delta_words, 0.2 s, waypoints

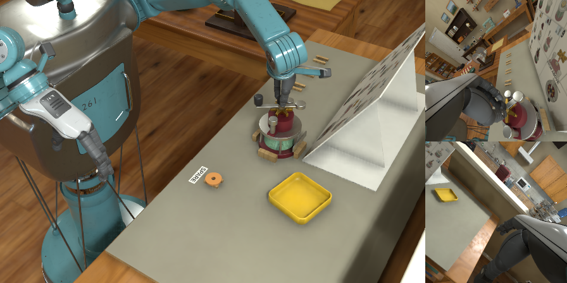R -247 629 640, 0 100 0, 83 0 -55, 96, tips 15 -12 123, 21 106 124, 4 106 125. L 142 778 982, 0 100 0, 0 0 -100, 16, tips 16 -31 124, 24 -62 126, 6 -62 125. Base. Camera 944, -2 68 73, 100 3 0

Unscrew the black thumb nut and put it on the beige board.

R right 0t500500500 L right 0 ccw 1 close 15t501482494i498511496m500508497 B500500500
